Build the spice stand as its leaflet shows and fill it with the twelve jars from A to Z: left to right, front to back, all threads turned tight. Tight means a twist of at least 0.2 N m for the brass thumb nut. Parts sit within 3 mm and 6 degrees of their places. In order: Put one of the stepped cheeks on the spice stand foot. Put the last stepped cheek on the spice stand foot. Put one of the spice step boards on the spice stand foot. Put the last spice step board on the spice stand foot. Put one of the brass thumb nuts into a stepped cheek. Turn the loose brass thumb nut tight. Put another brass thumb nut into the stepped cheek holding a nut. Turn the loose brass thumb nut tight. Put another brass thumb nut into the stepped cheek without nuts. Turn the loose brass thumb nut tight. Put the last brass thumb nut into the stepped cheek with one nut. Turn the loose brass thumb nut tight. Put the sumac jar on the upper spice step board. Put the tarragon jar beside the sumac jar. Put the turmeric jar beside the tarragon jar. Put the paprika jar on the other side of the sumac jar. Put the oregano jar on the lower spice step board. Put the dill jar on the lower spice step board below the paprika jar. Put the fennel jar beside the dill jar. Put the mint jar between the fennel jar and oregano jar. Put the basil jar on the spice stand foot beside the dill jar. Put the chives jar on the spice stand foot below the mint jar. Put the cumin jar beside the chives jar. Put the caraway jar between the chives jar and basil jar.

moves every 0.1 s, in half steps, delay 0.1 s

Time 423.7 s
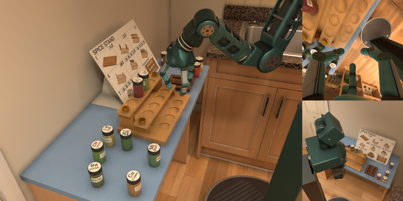C535 R522620446500600500593500462049t500467652i529517653m472516652e593597452

R530516606502528501500
R531516605503528499500
R531518605503528499500
R530518606502528501500
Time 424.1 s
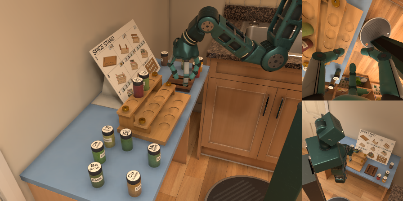C535 R528624468500600500583500445049t500467652i529517653m472516652e601598457

R530518607500528500500
R530518607500528500500
R530518607503528499500
R530516607503528499500
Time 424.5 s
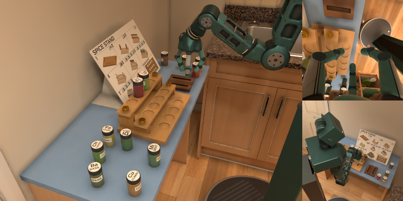C535 R535628490500600499571499429049t500467652i529517653m472516652e604599460

R531516605503526499500
R530518607502526501500
R530518607502528501500
R529516608503528499500
